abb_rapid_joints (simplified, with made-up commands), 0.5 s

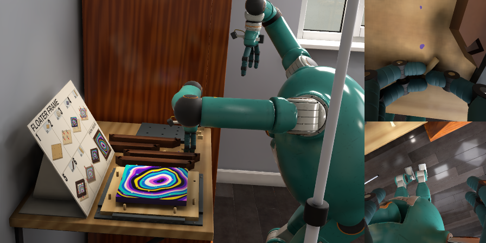R joints 146 83 -69 129 -42 101 5, 281 -177 283, 0 0 -100, -17 -99 0, 113, tips 0 -65 145, 12 64 147, -12 65 146. L joints 108 45 -79 106 -91 84 13, 451 34 -1, 0 0 -100, 32 -95 0, 0, tips 0 9 129, 12 -7 130, -12 -4 129. Torso joints 400. Base. Camera 123 1587 736, 21 -91 -36, -97 -24 5
T_ROB_R: MoveAbsJ [146.5,83.1,-69.1,129.2,-41.5,101.2,5.2], v10, fine, tool0;
T_ROB_R: g_MoveTo 112.6;
T_ROB_R: Set_thumb [0.0,-65.1,145.3];
T_ROB_R: Set_index [11.5,64.4,146.8];
T_ROB_R: Set_middle [-11.5,64.9,146.3];
T_ROB_L: MoveAbsJ [108.3,45.1,-79.2,105.9,-90.8,83.5,13.3], v10, fine, tool0;
T_ROB_L: g_MoveTo 0.0;
T_ROB_L: Set_thumb [0.0,9.2,128.8];
T_ROB_L: Set_index [11.5,-7.5,130.1];
T_ROB_L: Set_middle [-11.5,-4.4,129.0];
Set_torso [400.3];
Set_base [0.0,0.0,0.0];

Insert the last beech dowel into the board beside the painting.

T_ROB_R: MoveAbsJ [146.3,83.1,-69.2,129.3,-41.6,101.1,5.1], v10, fine, tool0;
T_ROB_R: g_MoveTo 112.4;
T_ROB_R: Set_thumb [0.0,-65.3,145.3];
T_ROB_R: Set_index [11.5,63.9,146.5];
T_ROB_R: Set_middle [-11.5,64.9,146.2];
T_ROB_L: MoveAbsJ [109.8,45.7,-78.6,106.1,-89.0,84.5,13.2], v40, fine, tool0;
T_ROB_L: Set_thumb [0.0,6.8,127.9];
T_ROB_L: Set_index [11.5,-5.2,128.7];
T_ROB_L: Set_middle [-11.5,-4.1,128.9];
Set_torso [401.1];
Set_base [-0.1,0.1,0.0];
